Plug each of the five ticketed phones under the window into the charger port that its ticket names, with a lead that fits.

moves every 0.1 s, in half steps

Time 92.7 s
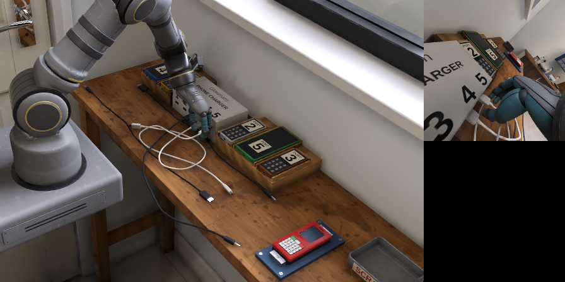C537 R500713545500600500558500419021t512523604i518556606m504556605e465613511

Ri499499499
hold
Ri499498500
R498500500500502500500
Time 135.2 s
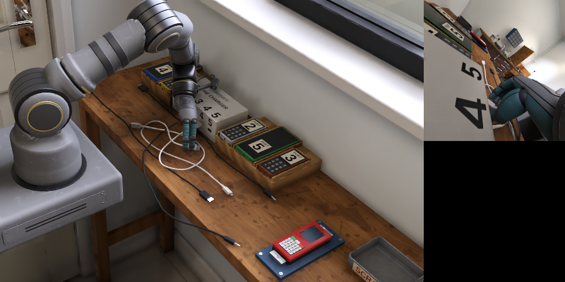C537 R494719539501596473504473404021t513523604i517557605m503556605e476631518

R502498500524500502500
R500498502532500501500
R500498504534500501500
R500498502534500501500
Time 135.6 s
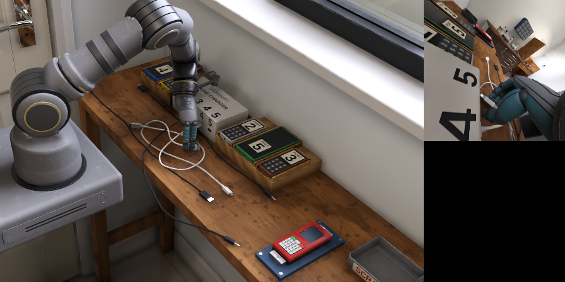C537 R494719540500599489504489401022t513521604i517556605m503557605e476626512

R500498502526500501500
hold
hold
hold
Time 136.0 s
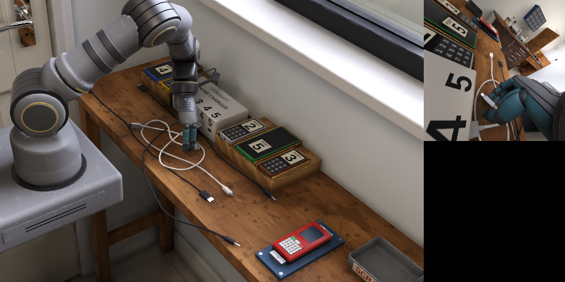C537 R494718541500600500504500400022t513521604i517557605m503557605e475623508

hold
R502498498
R502496496
R501490494
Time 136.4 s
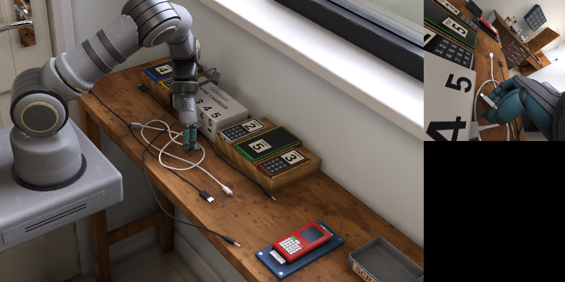C537 R494718541500600500504500400022t513521604i517557605m503557605e475623508

R501484494
R499478494
R499476494t500501500i500498500m500498500
R497478494t500504500i500496500m500496500
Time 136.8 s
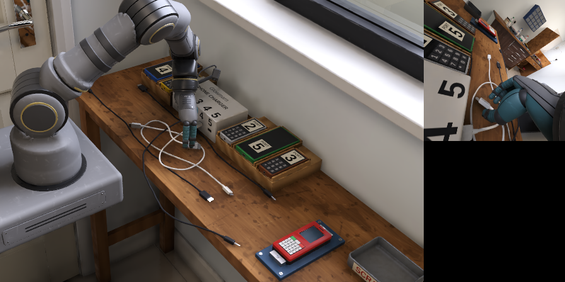C537 R494715540500600500504500400022t513521604i517556605m503556605e474620506

R496482496i500496500
R496488498i500496500m500496500
R498492498t500503500i500496500m500496500
R498496500i500495500m500496500
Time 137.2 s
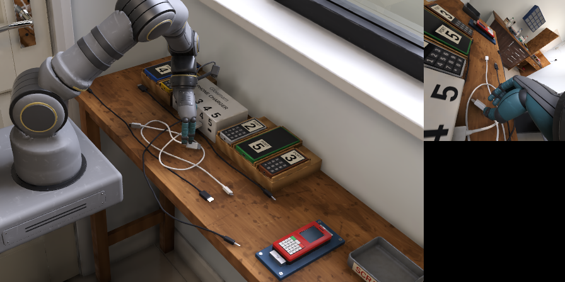C537 R494713539500600500504500400013t513525604i517551605m503551605e473619505

Rt500503500m500496500
R500500500t500503500
Rt500503500
R500502498t500503500
